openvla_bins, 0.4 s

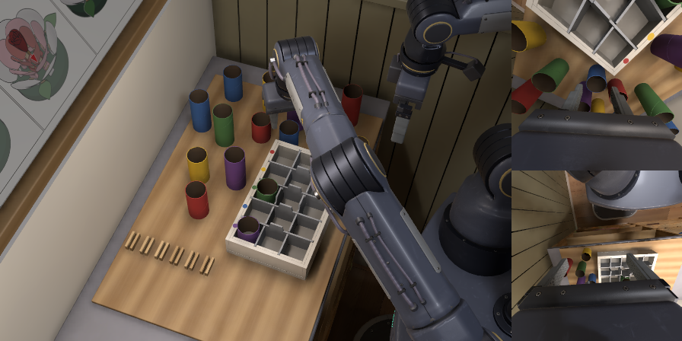R 268 -105 1198, 1 58 82, -35 77 -54, 110. L 69 -106 1408, -2 44 90, -98 17 -10, 53. Base. Camera 1183, -1 -58 -82

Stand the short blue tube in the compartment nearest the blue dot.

128 128 128 128 128 128 255 129 138 143 128 128 128 122 128 128 128
